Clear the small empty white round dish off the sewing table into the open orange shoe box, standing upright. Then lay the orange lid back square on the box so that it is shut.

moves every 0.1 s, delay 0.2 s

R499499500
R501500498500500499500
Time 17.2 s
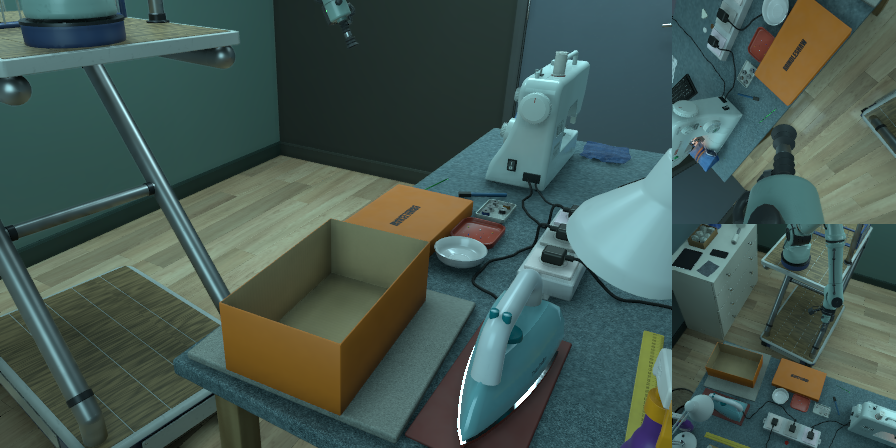C526 R508539517540589478411532467040e451410518

R505501494501500498500
R512503486502500496500
R520507478503500494500
R522510475503500493500e515514504
R520510475503500493500e515514485
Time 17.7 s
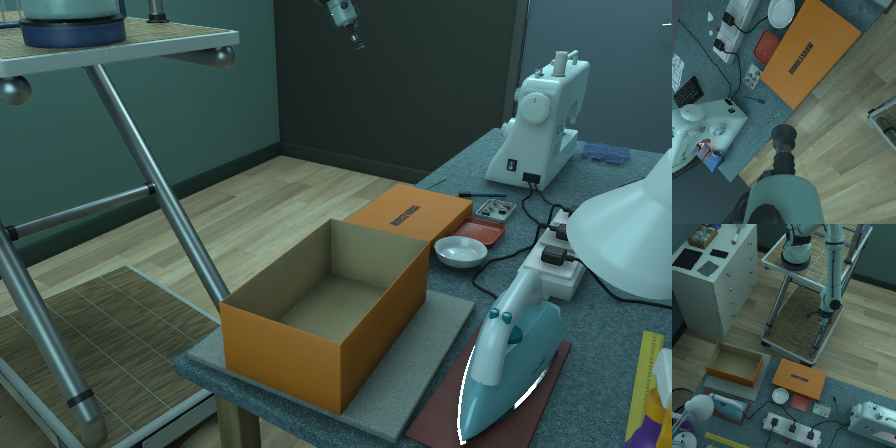C526 R512540512544588480413536468040e453412518

R520509476503500493500
R522511474503500493500
R526516468504499491500
R528520463504500491500
R527523461501501493500
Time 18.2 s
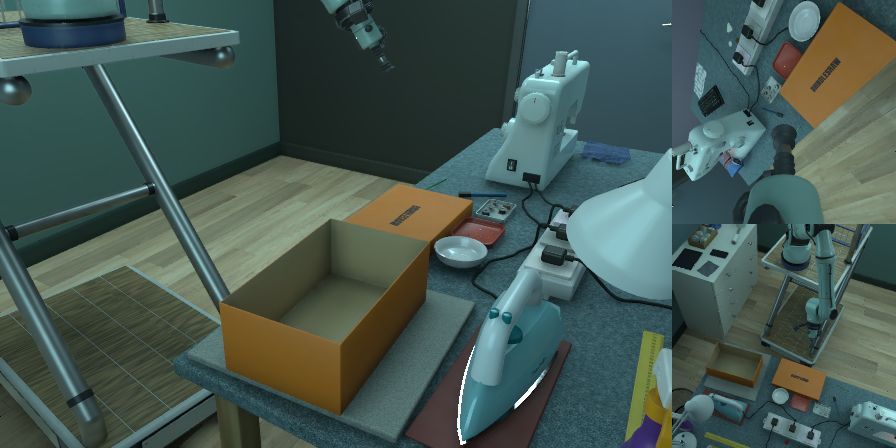C526 R525548497554583486418549470040e461420507

R525527462499501496500
R523530463498502498500
R520533464497502499500
R516536466497502499500
R513538469497502499500
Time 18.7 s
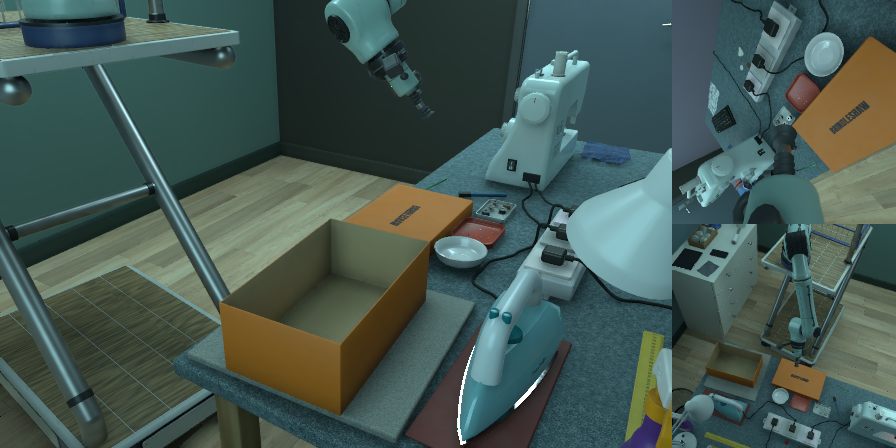C526 R540563476561578485422556473040e469438484

R511537476498502499500
R508536482499502502500
R505533488502501510500
R504529493505500515500
R507524496506500516500
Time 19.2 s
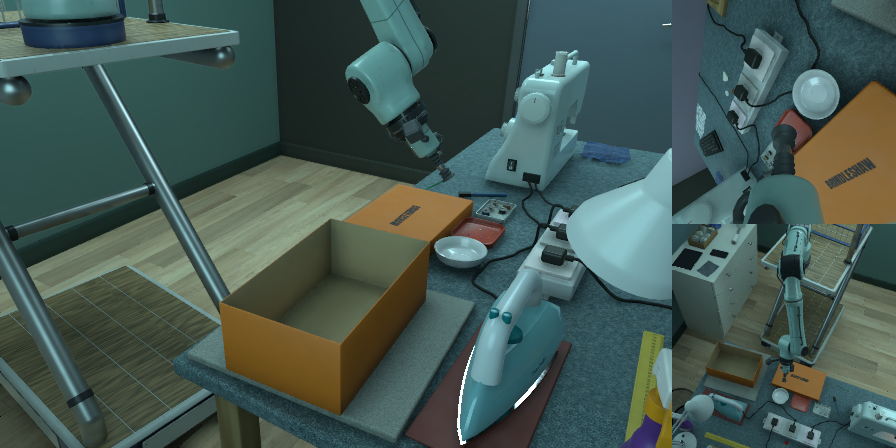C526 R546585462558579481419553474040e476460478

R506521498505500516500
R504516500503500512500
R501510498502500508500
R499504499
hold
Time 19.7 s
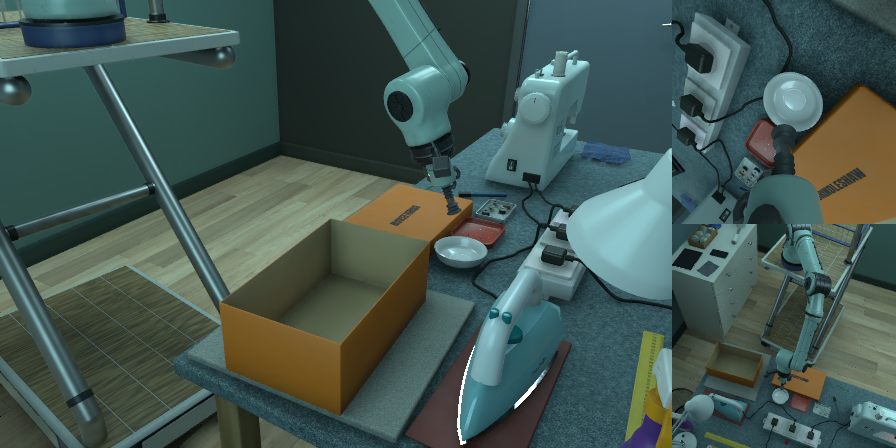C526 R549597460534593489408531477040e486481507

R499499500
hold
R500501499500500501500
R501505498501500505500
R502511498503500509500
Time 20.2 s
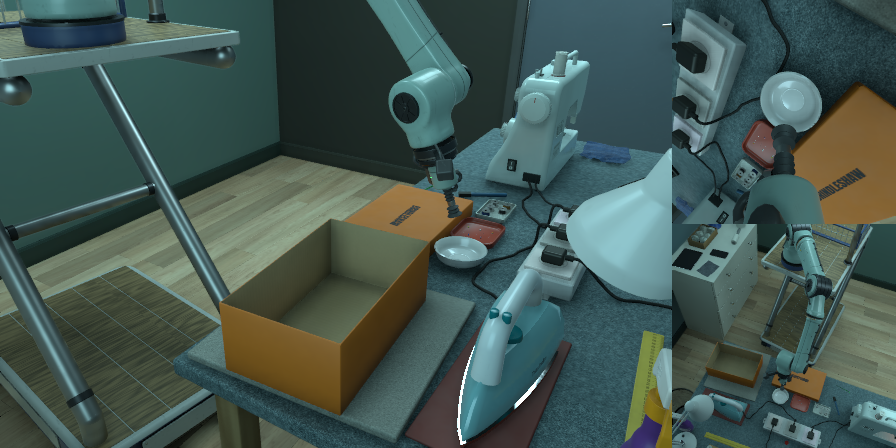C526 R549598460533594489407530478040e487483508

R504518497505500512500
R506522496505500515500
R506523496505500517500
R504523497505500514500
R501522497503500508500
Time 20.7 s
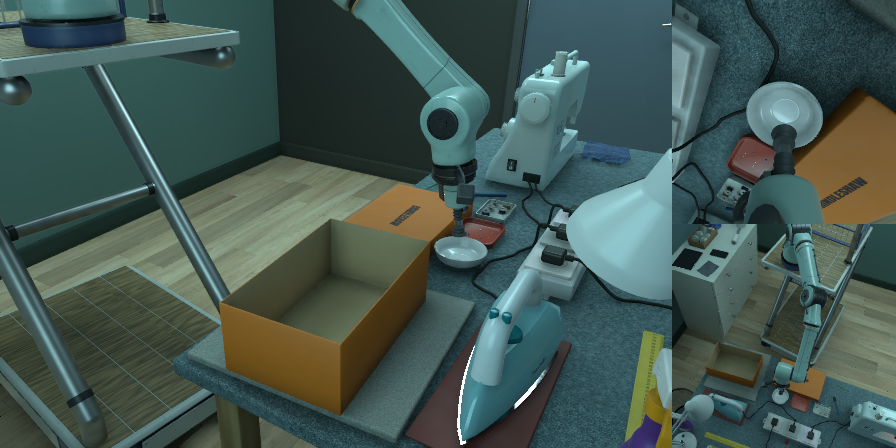C526 R552607458511599496403510479040e486501506

R501518500501500502460
R501513501
R500507500
hold
hold
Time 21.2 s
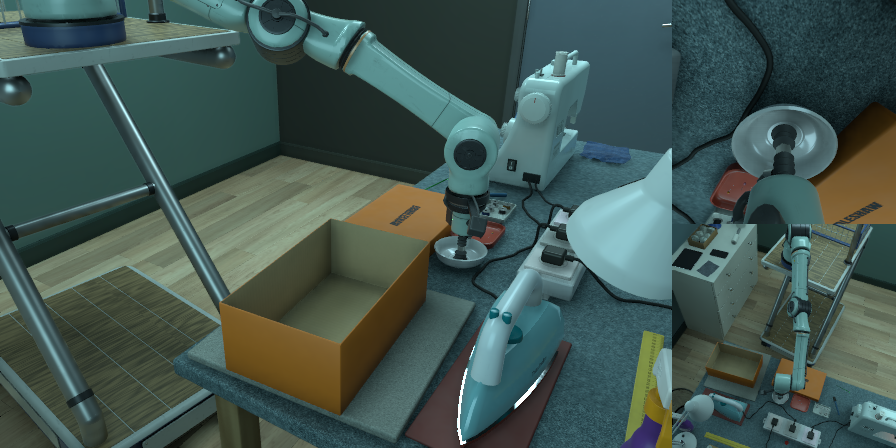C526 R553618457500600500402500479000e477527494

hold
hold
hold
hold
hold
R500498501
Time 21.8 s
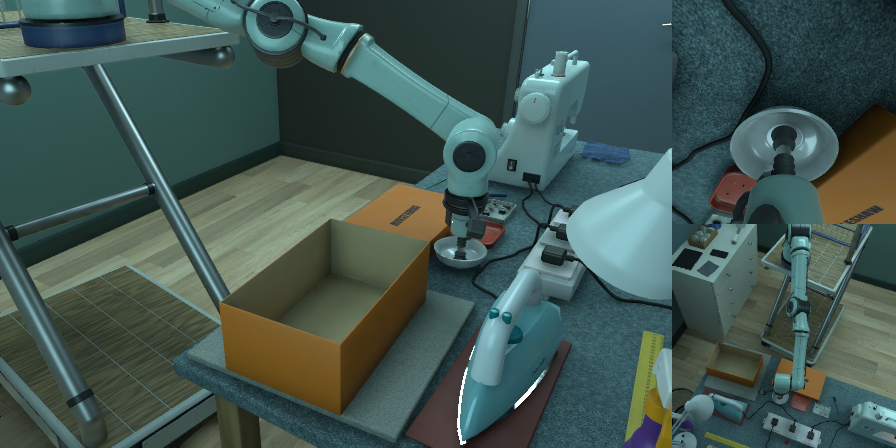C526 R553618457500600500402500479000e476529493

hold
hold
hold
R500494500
R500488500
R500478501
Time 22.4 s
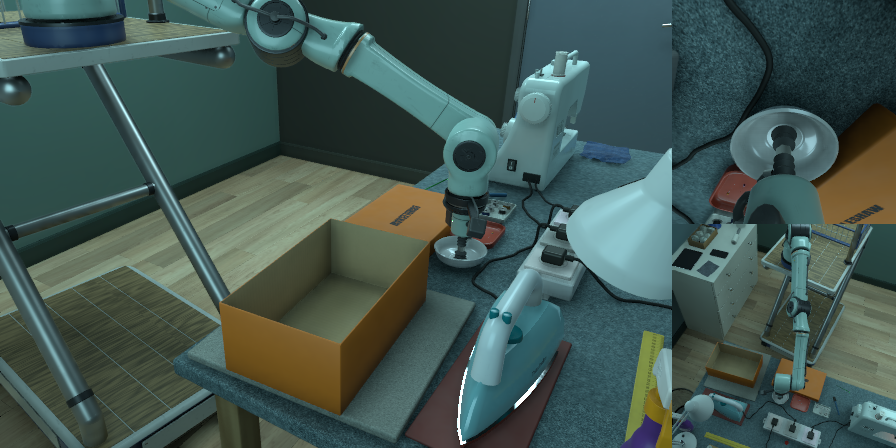C526 R553618458500600500402500479000e477529494

R499468500
R496458497500501501500
R491453493
R485454486500501500500
R478459480500502500500
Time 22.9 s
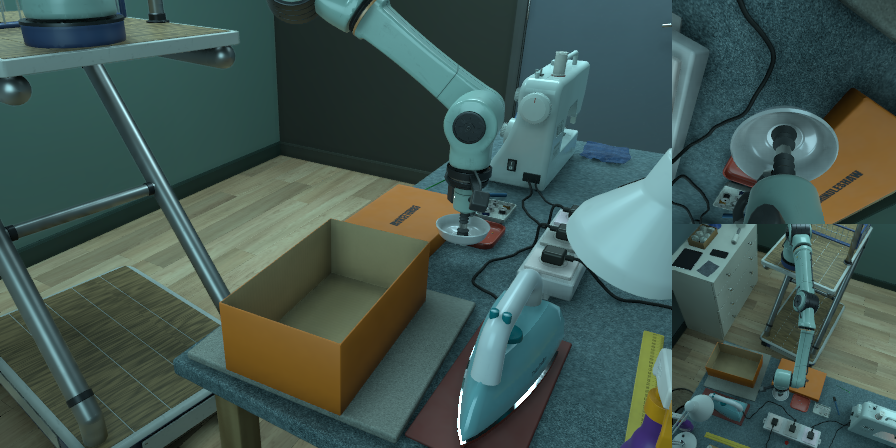C526 R552604457500600500402500480000e484508500

R472466473500502501500
R468474469500502501500
R465482466500502500500
R464487465499502500500e495480484
R463491464499502501500e495486482
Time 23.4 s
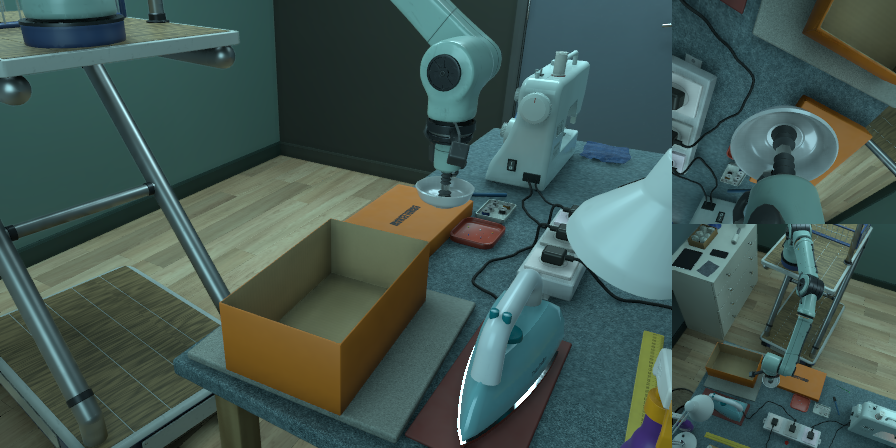C526 R540584444500600500401500483000e485482498

R463494464500502501500e494489478
R463498464500502500500
R463499464500502500500
R463500464500502500500
R465502466
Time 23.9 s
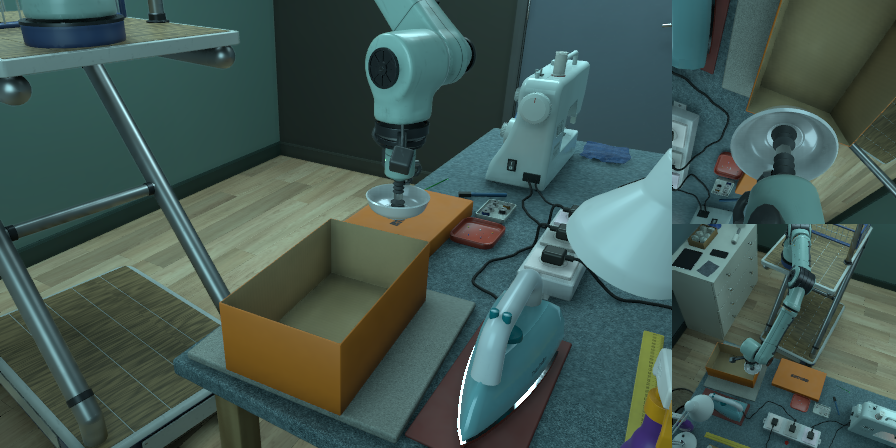C526 R520581424500600500401500487000e482474487

R470505471500501500500
R476507477
R484508486
R491506493
R497503498
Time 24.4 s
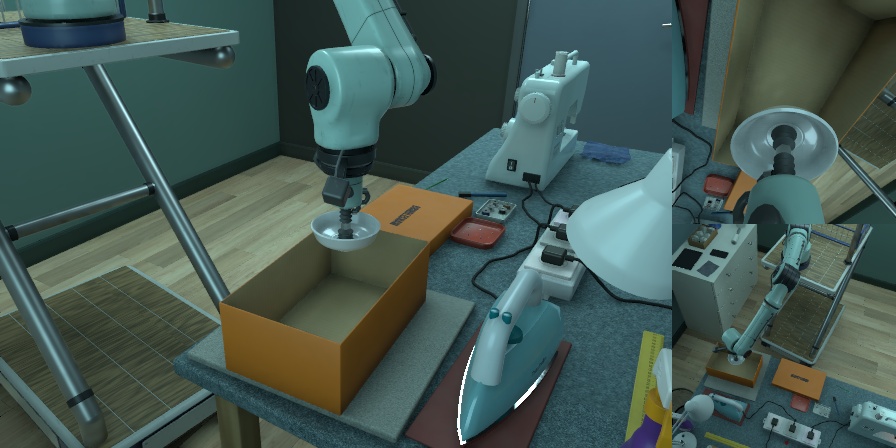C526 R503583407500600500401500489000e477473472

hold
R500498500
hold
hold
hold
R499503501
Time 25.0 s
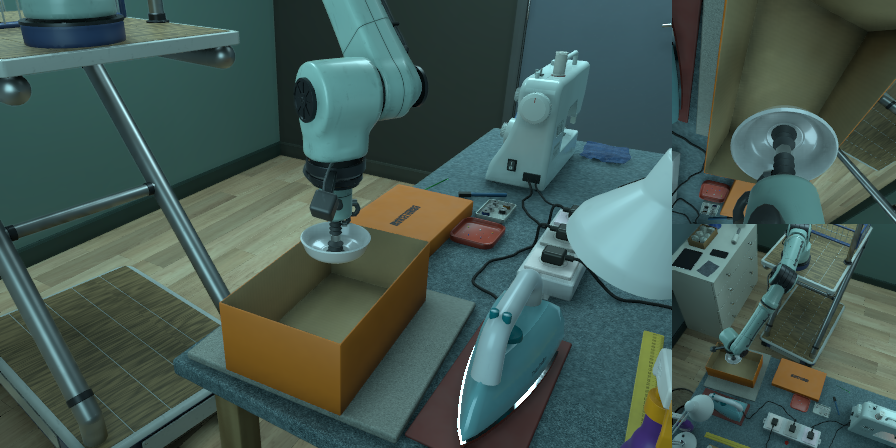C526 R500585405499600500401500489000e476474470

R499509501
R499517501e502516500
R499525501499501499500
R499533501
R499536500
